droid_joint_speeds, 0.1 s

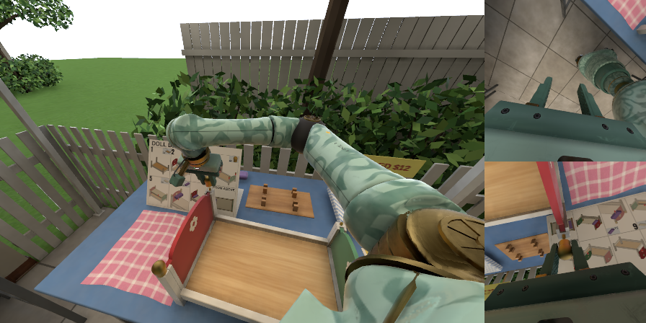R joints 95 39 -85 103 119 -127 -22, 513 -217 1038, 18 -23 -96, 77 63 -1, 24. L joints 77 75 -47 131 160 -145 86, 338 333 1103, -1 1 -100, -48 -88 0, 50. Torso joints 340. Base. Head -39 35. Camera 134 -55 1393, 64 -51 -57, -62 -78 0

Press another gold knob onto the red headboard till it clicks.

[-0.13, 0.00, 0.01, 0.00, -0.16, 0.08, -0.04, 1.00, 0.00, 0.00, 0.00, 0.00, 0.00, 0.00, 0.00, 0.54, 0.000, 0.000, 0.000, 0.00, 0.00, 0.00]
